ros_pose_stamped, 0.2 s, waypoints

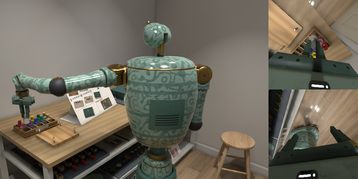R 351 -216 691, 0 0 -100, 0 -100 0, 110. L 107 761 969, -1 0 -100, 26 97 0, 17. Base. Camera -1226 298 1573, 94 -11 -32, -11 -99 2
right_pose: {position: {x: 0.3505, y: -0.2156, z: 0.6906}, orientation: {x: 1.000, y: 0.000, z: -0.002, w: 0.001}}
right_gripper: {position: 0.1100}
left_pose: {position: {x: 0.1068, y: 0.7607, z: 0.9689}, orientation: {x: -0.130, y: -0.991, z: 0.002, w: 0.003}}
left_gripper: {position: 0.0174}
base: {forward: 0.0000, left: 0.0000, turn_left: 0.000}

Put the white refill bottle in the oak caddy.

right_pose: {position: {x: 0.3505, y: -0.2155, z: 0.6910}, orientation: {x: 1.000, y: 0.000, z: 0.000, w: 0.000}}
left_pose: {position: {x: 0.1070, y: 0.7609, z: 0.9634}, orientation: {x: -0.130, y: -0.991, z: -0.001, w: 0.003}}
left_gripper: {position: 0.0000}
base: {forward: -0.0003, left: 0.0003, turn_left: 0.000}
